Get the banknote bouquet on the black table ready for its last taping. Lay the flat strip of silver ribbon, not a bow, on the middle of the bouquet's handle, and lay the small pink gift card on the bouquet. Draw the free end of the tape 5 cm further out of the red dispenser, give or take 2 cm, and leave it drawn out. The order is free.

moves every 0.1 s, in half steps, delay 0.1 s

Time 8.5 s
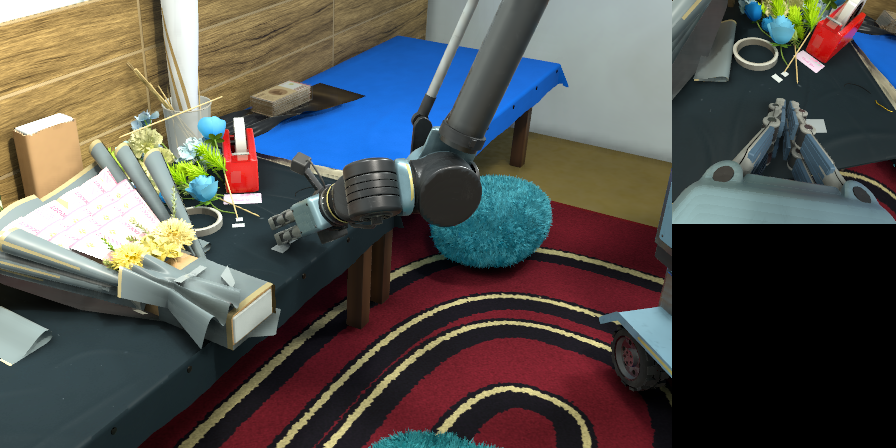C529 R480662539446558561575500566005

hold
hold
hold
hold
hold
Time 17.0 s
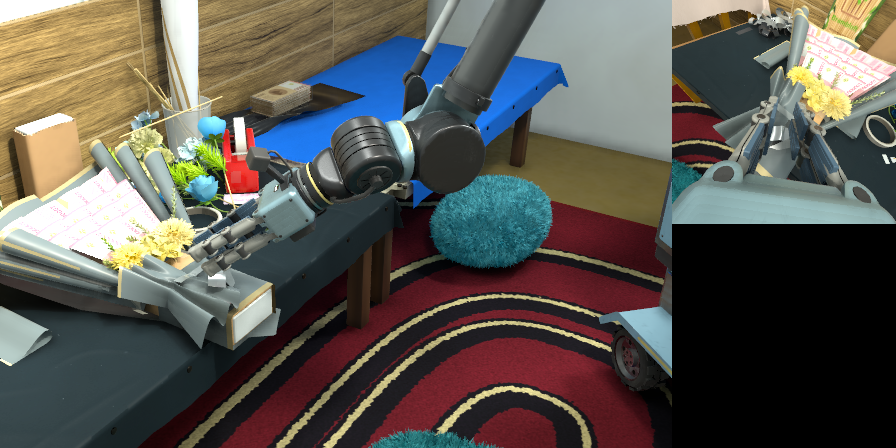C529 R459640485418557502503501600027

hold
hold
hold
hold
R500480500
R501458506499502498500
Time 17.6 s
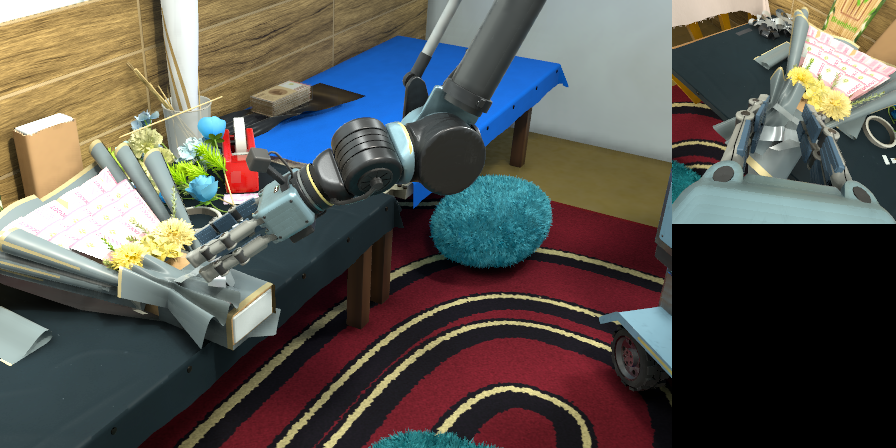C529 R459640485418557503503500600050

R501450529500506496500
R501458554500512496496
R501478580497520495500
R505498597496524493497
R509510605497526490500
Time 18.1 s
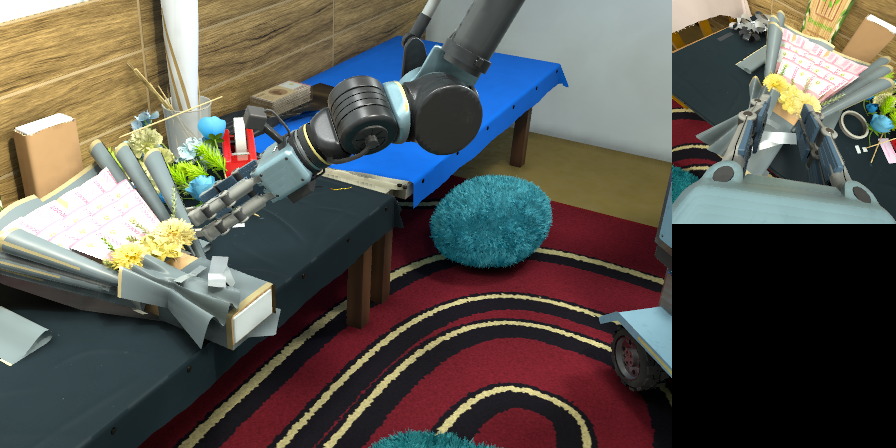C529 R459631497421560510514502599044

R512514606497528490497
R516514604497528490500
R520514604497528490500
R525514604497528490500
R526514603497528490495
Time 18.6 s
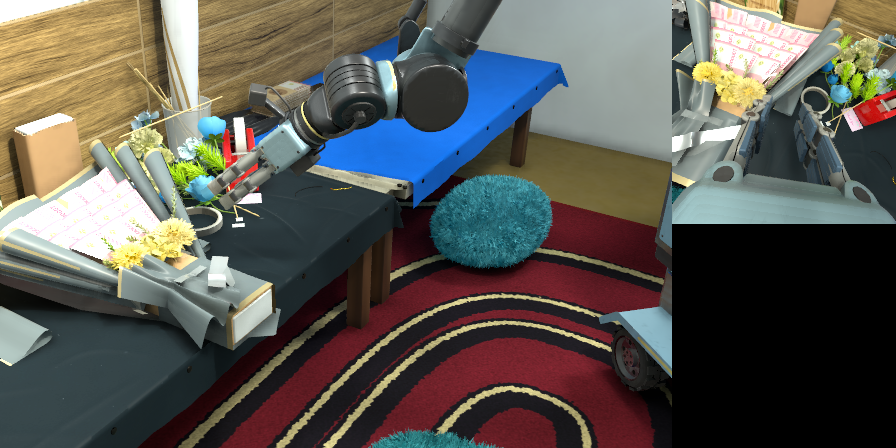C529 R463633522430567524535503594041

R531512603497530490500
R534512602497530490500
R538512600497530490497
R537514598497528490495
R530522597497530490500
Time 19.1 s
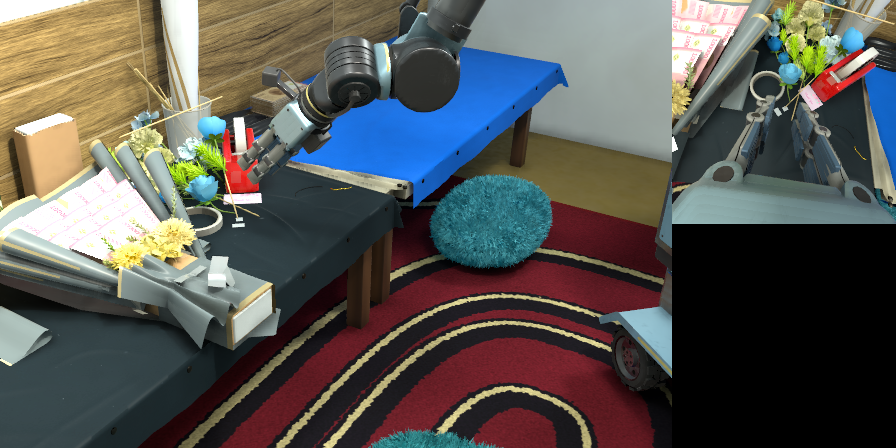C529 R472637552445574539560502580031

R516534593498530492500
R488552573500526496500
R464564557501520497500
R456564541501516497500
R460552532502512499500
